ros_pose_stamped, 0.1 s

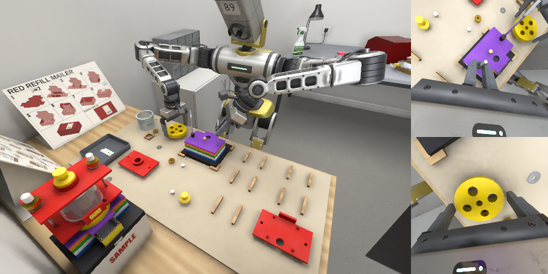R 376 -189 862, 0 -1 -100, 98 -20 0, 110. L 419 66 968, 29 -50 -82, -86 -51 0, 13. Base. Camera 930 336 1398, -66 -43 -62, -52 85 -3
right_pose: {position: {x: 0.3760, y: -0.1890, z: 0.8623}, orientation: {x: 0.775, y: 0.632, z: -0.002, w: 0.003}}
right_gripper: {position: 0.1100}
left_pose: {position: {x: 0.4190, y: 0.0659, z: 0.9680}, orientation: {x: 0.828, y: -0.472, z: 0.261, w: 0.150}}
left_gripper: {position: 0.0131}
base: {forward: 0.0000, left: 0.0000, turn_left: 0.000}

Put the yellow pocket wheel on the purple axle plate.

right_pose: {position: {x: 0.3762, y: -0.1892, z: 0.8563}, orientation: {x: 0.775, y: 0.631, z: -0.001, w: 0.001}}
left_pose: {position: {x: 0.4189, y: 0.0661, z: 0.9341}, orientation: {x: 0.828, y: -0.472, z: 0.261, w: 0.150}}
left_gripper: {position: 0.0077}
base: {forward: 0.0000, left: 0.0001, turn_left: 0.000}
